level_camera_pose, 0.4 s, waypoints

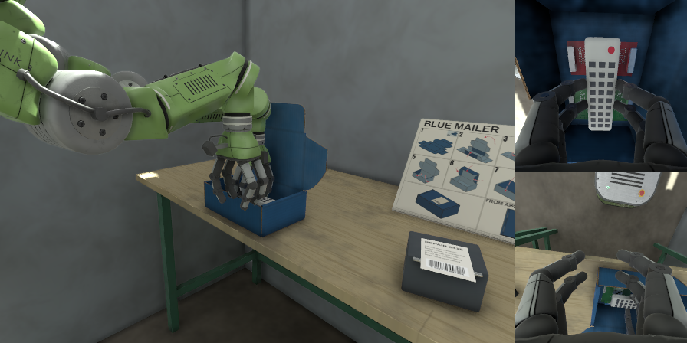R -38 242 621, 1 100 -1, -79 1 62, 45, tips 19 -31 146, 18 31 146, -18 30 146, -18 -31 147. L -10 309 822, -1 100 0, 74 1 67, 37, tips 18 26 146, 18 -27 146, -18 -27 146, -18 26 146. Base. Camera 1165, 0 28 96, 100 -1 0
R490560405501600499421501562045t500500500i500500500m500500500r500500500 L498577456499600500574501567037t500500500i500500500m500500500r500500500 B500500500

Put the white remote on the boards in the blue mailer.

L498583456499600500574500568022t500481493i500527490m500526491r500473490
